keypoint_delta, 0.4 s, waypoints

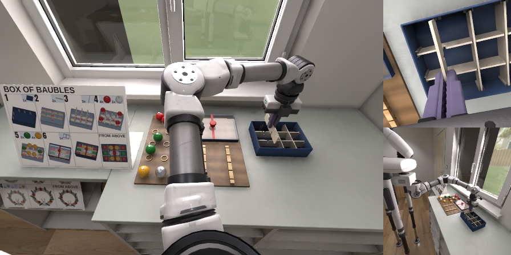R 309 456 473, 0 100 1, 100 0 -4, 2. Base. Head 16 45. Camera 561, 0 71 71, 100 0 0

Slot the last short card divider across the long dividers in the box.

R501509500496500501505500500 B500500500
